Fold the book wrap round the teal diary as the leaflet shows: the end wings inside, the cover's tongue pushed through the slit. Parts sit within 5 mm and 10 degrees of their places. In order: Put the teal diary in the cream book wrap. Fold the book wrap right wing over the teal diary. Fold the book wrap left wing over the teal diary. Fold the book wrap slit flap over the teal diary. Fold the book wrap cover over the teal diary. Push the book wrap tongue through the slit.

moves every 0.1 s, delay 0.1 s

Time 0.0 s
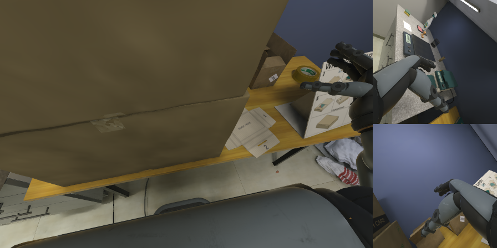C555 R582553327438509578570460559096t517487622i529606624m506607625r482607621e582600198 L322569274506518598597477499096t517513622i529394624m506393625r482393621e410616211 E489555

hold
E507499
E526497
E553495
E584492
E612489
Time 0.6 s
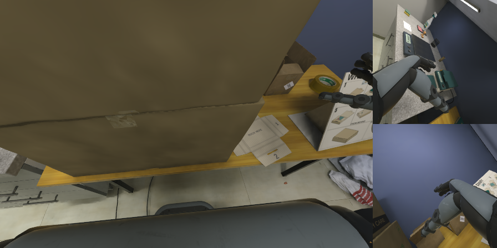C554 R594553314450509586577460549096t517487622i529606624m506607625r482607621e576600187 L329569298519518596596477485096t517513622i529394624m506393625r482393621e408617223 E497555

E634486
E650484
E659484
E660484
E652485
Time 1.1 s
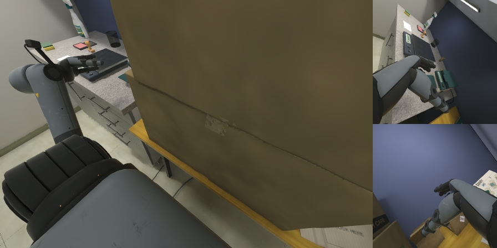C550 R624555223524509597590460481096t517487622i529606624m506607625r482607621e522601145 L422571396581518556558477422096t517513622i529394624m506393625r482393621e427618288 E542550

E636486
E614488
E586491
E554494
hold
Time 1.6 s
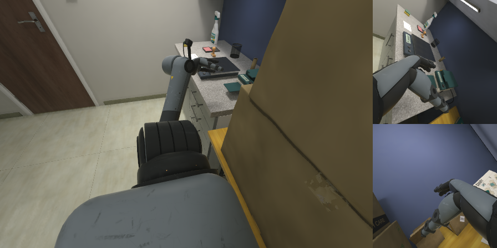C546 R592556147578509562559460430096t517487622i529606624m506607625r482607621e463603148 L540572408598518494498477403096t517513622i529394624m506393625r482393621e477619320 E580546

hold
hold
hold
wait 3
E489499
E464497
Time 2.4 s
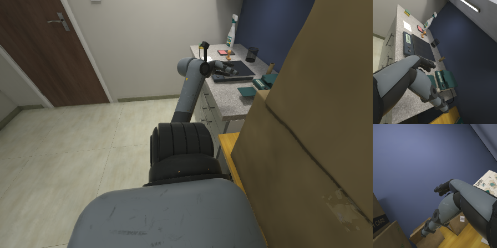C545 R587556142582509557555460427096t517487622i529606624m506607625r482607621e458603151 L550572405598518488493477403096t517513622i529394624m506393625r482393621e482619321 E583546

E430495
E398492
E376490
E367489
E372489
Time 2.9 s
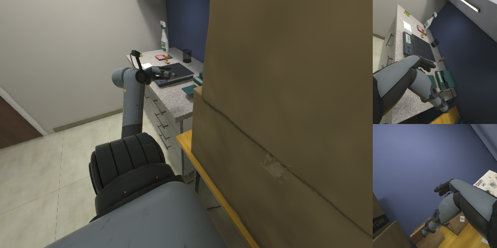C543 R617557191548509587582460459096t517487622i529606624m506607625r482607621e499603141 L467573409593518533537477410096t517513622i529394624m506393625r482393621e444620304 E556544

E392491
E424494
hold
hold
hold
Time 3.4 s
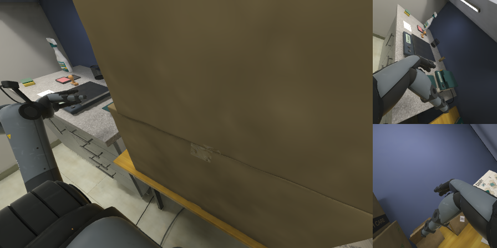C541 R623557249503509600592460501096t517487622i529606624m506607625r482607621e540604151 L389573375567518572574477437096t517513622i529394624m506393625r482393621e417621270 E529541

hold
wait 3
R500498500 L500498500
R500492500e500492500 L500492500e500492500
R500484500e499484501 L500483500e500483500
R500479500e500478500 L500478500e500479500
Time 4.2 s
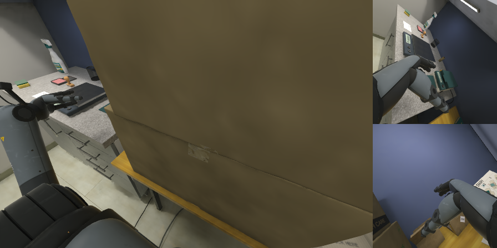C541 R622557250501509600592460502096t517487622i529606624m506607625r482607621e541604150 L387573374567518572574477437096t517513622i529394624m506393625r482393621e416621270 E529541

R500478500e502477498 L500478500e499479500
R500480500e500480500 L500480500e500480500
R500486500e497487504 L500487500e502484499
L500495500
hold
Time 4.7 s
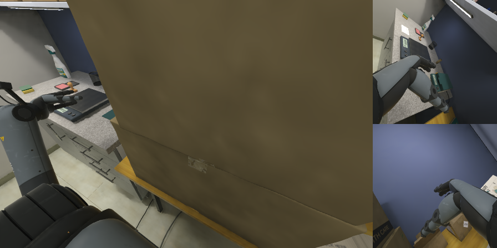C541 R622557250501509600591460502096t517487622i529606624m506607625r482607621e541604151 L387573374567518572575477437096t517513622i529394624m506393625r482393621e416621270 E529541

hold
hold
hold
B498500498
B488500490
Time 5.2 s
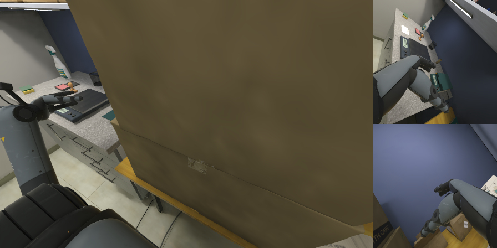C541 R622558250501509600591460502096t517487622i529606623m506607625r482607621e541604151 L387573374566518572575477437096t517513622i529394624m506393625r482393621e416621270 E529541

B474501478
L499498496 B465501469
R498498493 B466501471
B477500482
R501501505 L501503504
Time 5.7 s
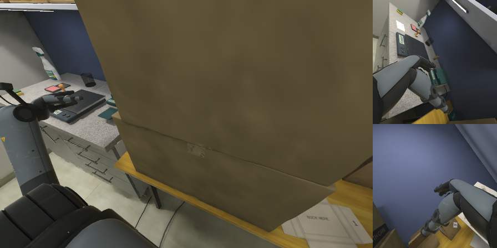C541 R623557250501508600591460502096t517487622i529606623m506607625r482607621e541605153 L388573374567518572574477437096t517513622i529394623m506393625r482393621e417621271 E529541

B500500500
B500500500
B498500498
B496500497
B495500496
